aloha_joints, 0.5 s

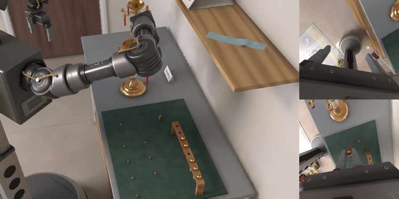R joints 132 57 -124 109 -76 21 -85, 490 -408 309, 12 12 -99, 70 -72 0, 17. L joints 135 20 -102 130 -64 34 -157, 368 120 364, 0 0 -100, 0 -100 0, 110. Torso joints 763. Base. Camera -570 -1138 1312, 61 41 -68, 57 -82 1
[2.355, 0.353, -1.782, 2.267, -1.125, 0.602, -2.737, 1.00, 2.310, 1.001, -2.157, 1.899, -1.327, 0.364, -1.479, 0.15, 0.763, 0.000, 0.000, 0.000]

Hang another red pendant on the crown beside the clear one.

[2.353, 0.354, -1.781, 2.270, -1.124, 0.599, -2.735, 1.00, 2.264, 0.698, -2.029, 1.843, -1.254, 0.477, -1.394, 0.00, 0.764, 0.000, 0.000, 0.001]
